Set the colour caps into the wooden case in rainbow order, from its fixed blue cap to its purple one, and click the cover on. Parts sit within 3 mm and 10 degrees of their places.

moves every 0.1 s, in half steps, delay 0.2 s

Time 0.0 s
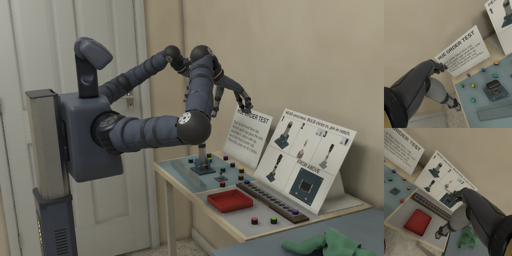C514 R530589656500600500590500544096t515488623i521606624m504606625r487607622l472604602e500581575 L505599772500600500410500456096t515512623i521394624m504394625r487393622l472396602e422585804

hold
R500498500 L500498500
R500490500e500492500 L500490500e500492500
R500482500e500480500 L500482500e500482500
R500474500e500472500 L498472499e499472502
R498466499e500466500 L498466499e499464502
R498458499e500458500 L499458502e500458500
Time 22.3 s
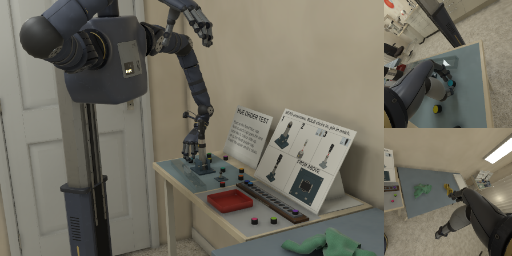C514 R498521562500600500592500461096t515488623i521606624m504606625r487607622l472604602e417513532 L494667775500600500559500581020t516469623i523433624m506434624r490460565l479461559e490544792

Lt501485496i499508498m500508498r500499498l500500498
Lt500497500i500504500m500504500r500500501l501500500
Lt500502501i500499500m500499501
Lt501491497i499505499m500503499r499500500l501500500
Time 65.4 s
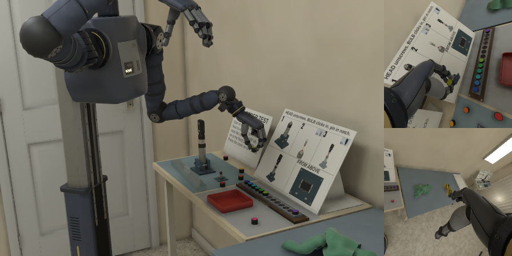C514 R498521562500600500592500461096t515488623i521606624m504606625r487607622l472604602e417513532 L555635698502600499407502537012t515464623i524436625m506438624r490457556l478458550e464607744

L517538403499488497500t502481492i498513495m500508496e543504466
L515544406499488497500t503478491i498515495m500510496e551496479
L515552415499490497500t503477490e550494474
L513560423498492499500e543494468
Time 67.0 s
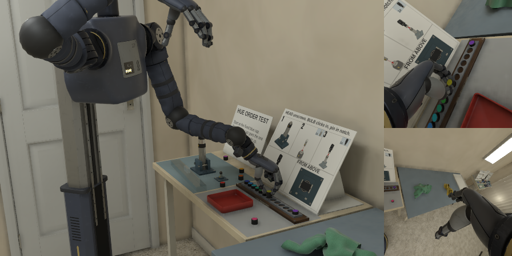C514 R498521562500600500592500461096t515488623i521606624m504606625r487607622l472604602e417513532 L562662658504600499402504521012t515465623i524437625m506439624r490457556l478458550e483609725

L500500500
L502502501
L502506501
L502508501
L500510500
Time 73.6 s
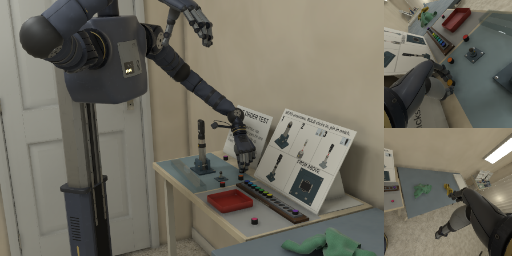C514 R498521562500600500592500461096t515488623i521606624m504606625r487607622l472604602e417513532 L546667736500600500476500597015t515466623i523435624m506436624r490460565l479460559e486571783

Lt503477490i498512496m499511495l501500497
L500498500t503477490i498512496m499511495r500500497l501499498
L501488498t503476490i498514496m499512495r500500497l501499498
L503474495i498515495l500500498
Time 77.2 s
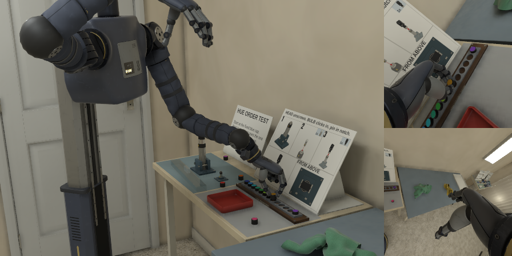C514 R498521562500600500592500461096t515488623i521606624m504606625r487607622l472604602e417513532 L565662652503600500401503511012t515464623i523436625m505438624r490458556l478458551e490607720

hold
L499502502
L499506502
L500510500
L500510500
L500508500t502477490i498515495m500511496r500499500
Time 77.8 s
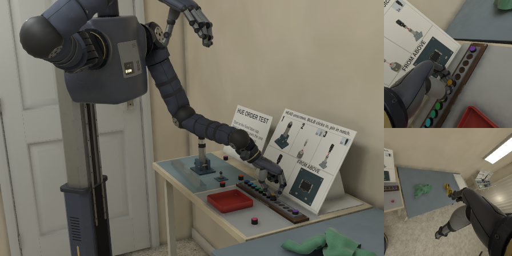C514 R498521562500600500592500461096t515488623i521606624m504606625r487607622l472604602e417513532 L565662652503600500401503511012t515464623i523436625m505438624r490458556l478458551e490607720

L500508500
L500508500
hold
hold
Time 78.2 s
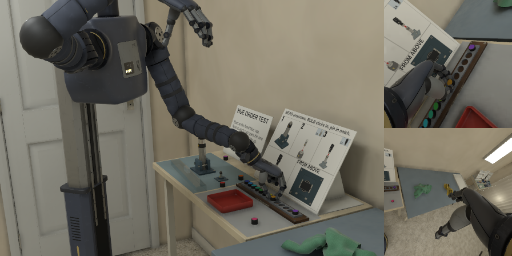C514 R498521562500600500592500461096t515488623i521606624m504606625r487607622l472604602e417513532 L565665652503600500401503511012t515464623i523436625m505438625r490458556l478458551e490607719

hold
Lt501482493i498512496m500508496
Lt500494498i499504499m500503499
Lt500501500i500499500m500499500
L499500502t500502500i500498500m500498500
Lt500503500i500497500m500497500
Lt500504500i500496500m500496500
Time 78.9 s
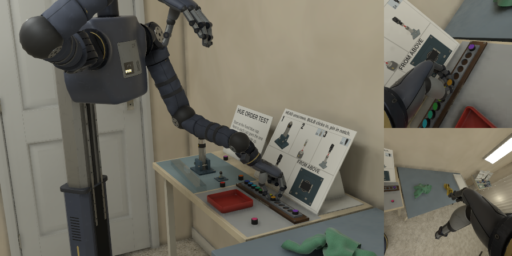C514 R497521562500600500592500461096t515488623i521606624m504606625r487607622l472604602e417513532 L565665652503600500401503511014t514465623i523435625m505438625r490457556l478458551e490607719

Lt500508501i500494500m500494500r500500503l500502504
Lt500508501i500497500m501495500r500501504l500501503
Li500499500r500502507l501502506
Lt501504501m501499501r500501504l501500503
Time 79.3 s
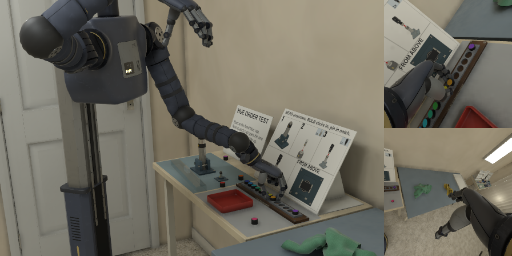C514 R498521562500600500592500461096t515488623i521606624m504606625r487607622l472604602e417513532 L565665653503600500401503511024t514470623i524430625m505433625r490458557l478459552e490607719

Li500501500r500499503l500500503
Lr500500502l500500502
Lr500501503
L500498500
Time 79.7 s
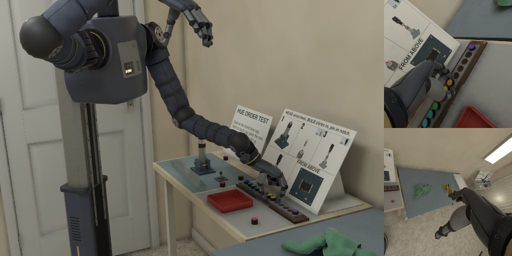C514 R498521562500600500592500461096t515488623i521606624m504606625r487607622l472604602e417513532 L565665653503600500401503511032t515477624i523429625m506430626r490458563l478460557e490607719

L500496500l501500501
L500486500
L498478504500498500500
L495474518500492500500l500501501
L488476536500484500500
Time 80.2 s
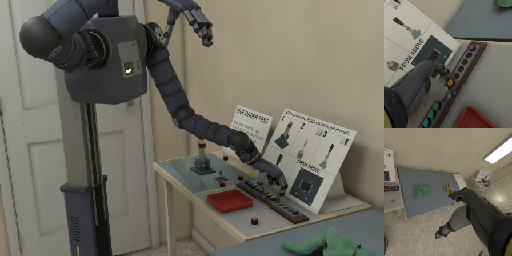C514 R498521562500600500592500461096t515488623i521606624m504606625r487607622l472604602e417513532 L565664652503600500401503511032t515477625i523430625m506430626r490460566l479460559e490607720

L478480560499474502500
L472486580499468502500
L469490590500466500500
L467490593502464501500e459502544
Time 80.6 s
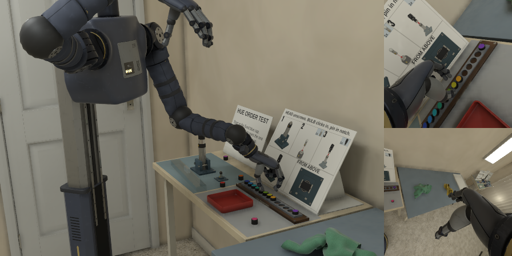C514 R498521562500600500592500461096t515488623i521606624m504606625r487607622l472604602e417513532 L562659660503600500400503499032t515477625i523430625m506430626r490460566l479461560e486608724

L466492595501462503500
L467496593501462503500
L466504595501464503500
L467508593499464502500
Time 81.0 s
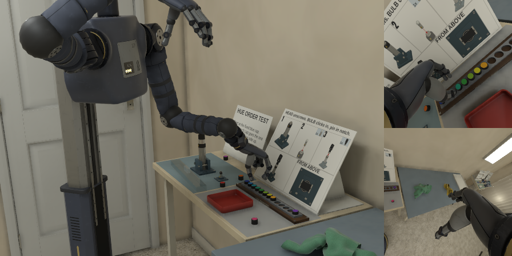C514 R498521562500600500592500461096t515488623i521606624m504606625r487607622l472604602e417513532 L555656681502600500404502472032t515477625i523430625m506430626r490460566l479461560e476609734

L468510592499464502500
L470510588501464503500e463494528
L475510575502468501500e472494524
L480512560502474501500
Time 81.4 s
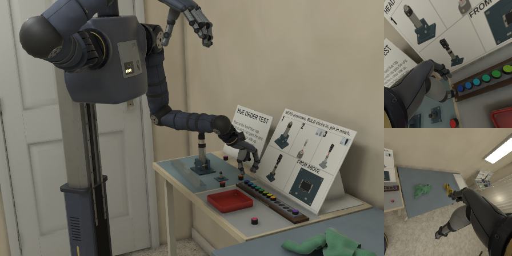C514 R498521562500600500592500461096t515488623i521606624m504606625r487607622l472604602e417513532 L548657701501600500415500447032t515477625i523430625m506430626r490460566l479461560e465608742

L487514538500484500500
L493516519500492500500
L496510507
L499504502
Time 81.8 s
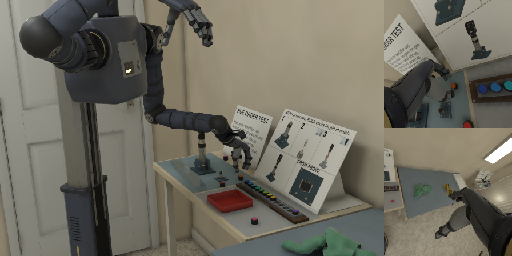C514 R498521562500600500592500461096t515488623i521606624m504606625r487607622l472604602e417513532 L544660715500600500427500432032t515477625i523430625m506430626r490460566l479461560e460607746

hold
hold
hold
L498508499
L498518499t500497500i500503501m500503500
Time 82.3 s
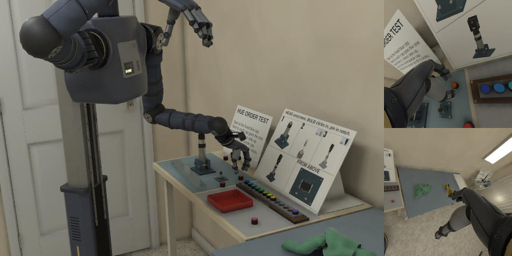C514 R498521562500600500592500461096t515488623i521606624m504606625r487607622l472604602e417513532 L543661715500600500428500431032t515477625i523430625m506430626r490460566l479461560e459607746

L500524500t500492499i500502500m500504499l500500499
L500524500t500496500i500502500m500504500l500499500
L500520500t500496499i500503499m500503499
L500514500t501488497i499508499m500507498r500500498l501499498
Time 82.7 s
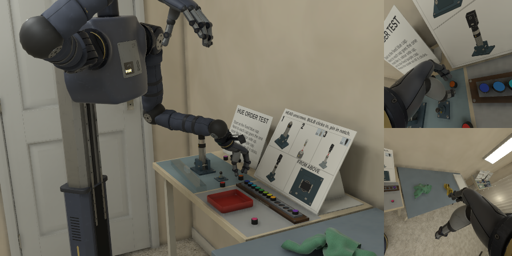C514 R498521562500600500592500461096t515488623i521606624m504606625r487607622l472604602e417513532 L543664715500600500428500431029t515476625i523431626m506431626r490460566l479461560e459608745

Lt500498500i500501500m500501500r500500501l501500500
Lt500492498i500503499m500504499r500500498l500500499
Lt500501500i500501500m499500500r500500501l500501501
Lt501489497i499507499m499506498r500500498l500500499
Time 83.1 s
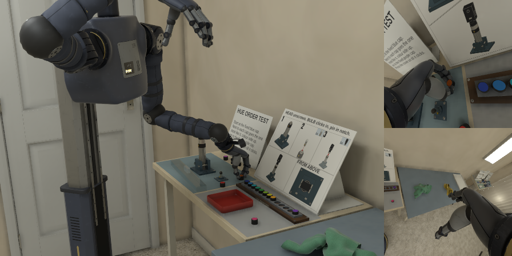C514 R498521562500600500592500461096t515488623i521606624m504606625r487607622l472604602e417513532 L543668715500600500428500431016t516467623i523436625m507437624r490460565l479460558e459608744

Lt502478492i498512497m499511496r500500497l501500497
Lt503474489i498513495m500512494
L500498500t503474489i498514495m500513495r500500497
L500488500r500500497l500500498
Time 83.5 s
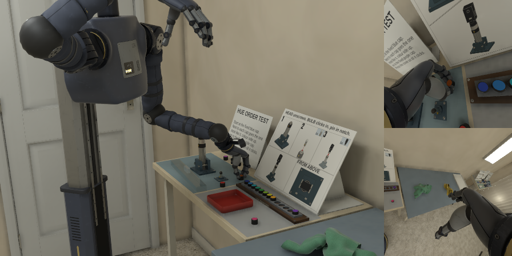C514 R498521562500600500592500461096t515488623i521606624m504606625r487607622l472604602e417513532 L543668715500600500428500431013t516466623i523437625m506438624r490460564l479461558e459608744

L500478496t502475489l500500498
L508474477500504500500m500514494r500500497l500499498
L517472455500510500500
L525472430500514500500r500499498l500499498
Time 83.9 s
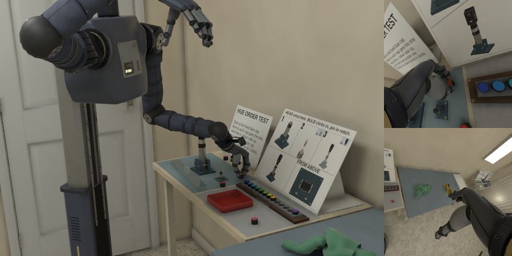C514 R498521562500600500592500461096t515488623i521606624m504606625r487607622l472604602e417513532 L543665715500600500428500431012t516465623i523437625m506438625r490460560l479460555e459608744

L532474413501516498500e546510459
L535474406501518498500
L535474406500518500500r500499499l500499499
L534478405500518500500e551502445
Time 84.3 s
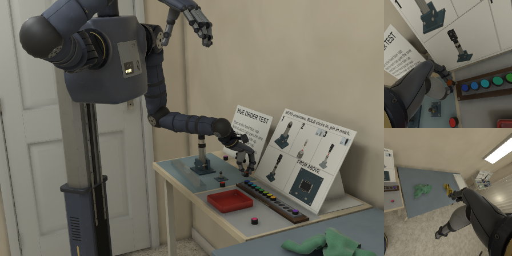C514 R497521562500600500592500461096t515488623i521606624m504606625r487607622l472604602e417513532 L548659701501600500421501438012t516465623i523437625m507438625r490459558l478459552e466610738

L532482404501518498500e563494456
L534488405501518498500r499499499e567490458
L535494403500518500500e573484459
L535500403498518499500e578476459
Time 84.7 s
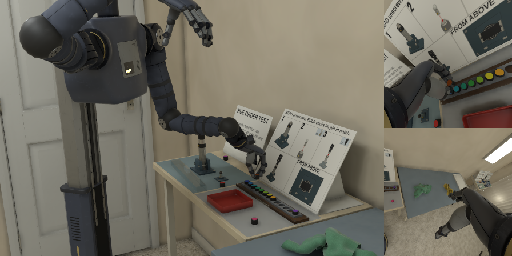C514 R497521562500600500592500461096t515488623i521606624m504606625r487607622l472604602e417513532 L555655680502600501414502449012t516465623i523438625m507438625r490459557l478458551e478610726

L534502407499518497500e564476450
L531506415501516498500e542480441
L526512423498514499500
L518522448498510499500
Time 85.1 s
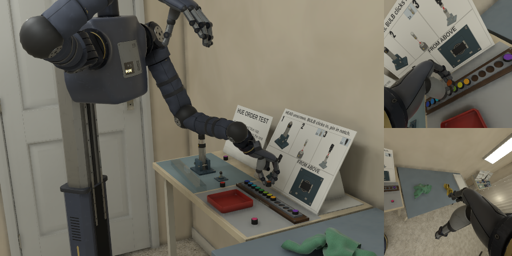C514 R498521562500600500592500461096t515488623i521606624m504606625r487607622l472604602e417513532 L563654658503600502408503462012t516465623i523438625m507438625r490458556l478458551e493605716

L510530472498508499500
L505528491
L501522498
L499514502
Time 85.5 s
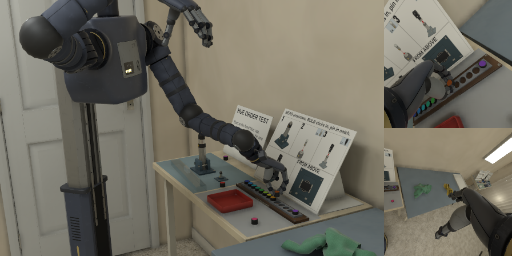C514 R498521562500600500592500461096t515488623i521606624m504606625r487607622l472604602e417513532 L567659646503600501405503469012t516465623i523438625m507438625r490458556l478458551e497603706

hold
hold
hold
hold
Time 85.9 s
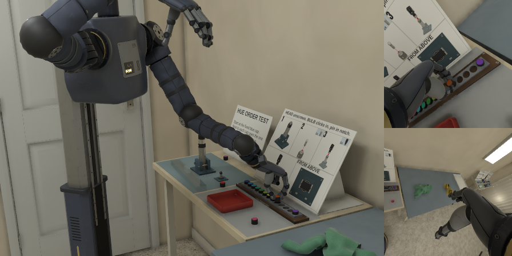C514 R498521562500600500592500461096t515488623i521606624m504606625r487607622l472604602e417513532 L567662646503600501405503470012t516465623i523438625m507438625r490458556l478458551e497603705

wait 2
Lm498515492r500499499
L502502501
L502506501
L502510501
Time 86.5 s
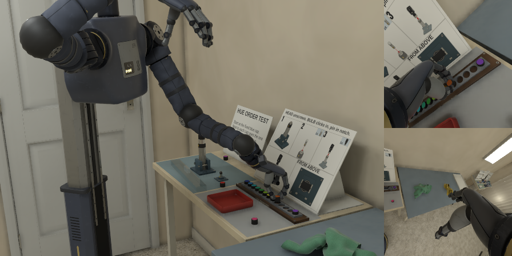C514 R498521562500600500592500461096t515488623i521606624m504606625r487607622l472604602e417513532 L567662646503600501405503470012t516465623i523438625m506438625r490458556l478458551e497603705

L500510500m501514493
L500510500
L500510500
hold
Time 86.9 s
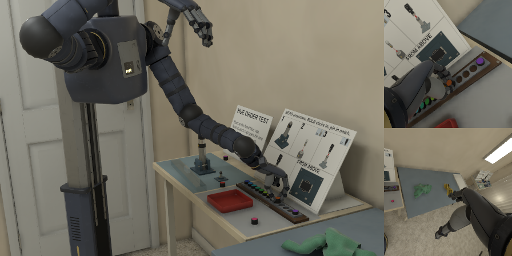C514 R498521562500600500592500461096t515488623i521606624m504606625r487607622l472604602e417513532 L568664646503600501405503470012t516465623i523438625m505439624r490457556l478458551e497603705

hold
hold
Lt500487496i499507498m499507497
Lt501500500i500501500m500501500
Lt500502500i500499500m500499500
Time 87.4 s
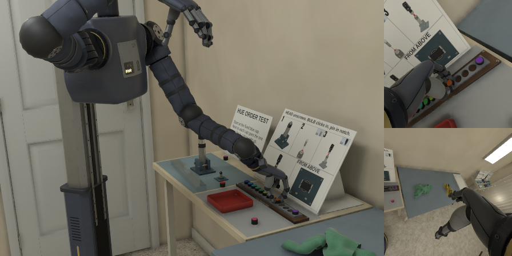C514 R498521562500600500592500461096t515488623i521606624m504606625r487607622l472604602e417513532 L568665646503600501405503470012t516465623i523438625m507438624r490457556l478458551e497603704

Lt500502500i500497500m501497500
Lt500503500i500496500m500496500
Lt500507500i500493500m500493500r500501502l500501501
Lt499507500i500493500r500503503l500500503
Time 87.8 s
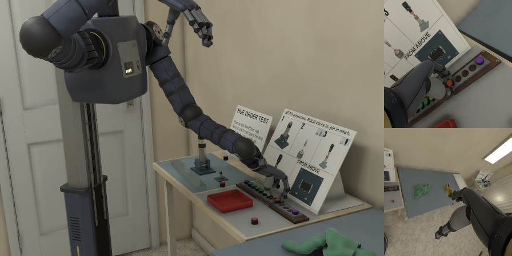C514 R498521562500600500592500461096t515488623i521606624m504606625r487607622l472604602e417513532 L568665646503600501405503470017t516468624i523436625m507436625r490457556l478458551e497603704

Li500496500r500502506l500501504
Lt499503501i500500501m500499501r500501504
Li500501500l501502504
L500498500r500500502
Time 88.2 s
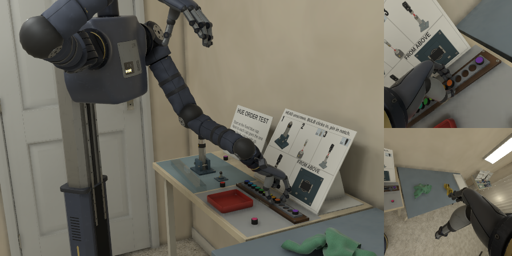C514 R498521562500600500592500461096t515488623i521606624m504606625r487607622l472604602e417513532 L568665646503600501405503470031t516475624i523428625m507430625r490460559l478459554e497603704

Lr500500502l501501503
Lr500500502
L500498500r500500502l500500502
L500492500r500500502
